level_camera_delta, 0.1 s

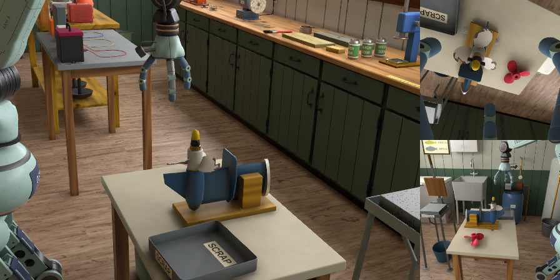R -105 391 1379, 0 100 0, -24 0 97, 125, tips 0 -70 147, 61 35 147, -61 35 147. Base. Camera 796, 1 36 93, 100 -3 0

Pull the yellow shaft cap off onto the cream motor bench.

R541522514500500499485t500506500i491495500m509495500 B500500500
